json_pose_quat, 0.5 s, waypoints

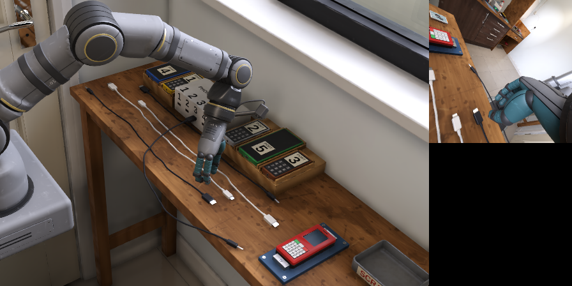R 450 -168 880, 0 0 -100, -90 -44 -1, 21, tips 13 23 104, 17 57 105, 4 56 105. Base. Camera -150 -934 1689, 50 63 -60, 81 -59 5
{"arm": {"position": [0.450, -0.168, 0.880], "rotation": [0.002, -0.849, 0.529, -0.001], "gripper": 0.021, "thumb": [0.013, 0.023, 0.104], "index": [0.017, 0.057, 0.105], "middle": [0.004, 0.056, 0.105]}, "base": [0.000, 0.000, 0.000]}

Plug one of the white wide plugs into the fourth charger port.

{"arm": {"position": [0.407, -0.271, 0.852], "rotation": [0.001, -0.715, 0.699, -0.002], "thumb": [0.012, 0.022, 0.104]}}
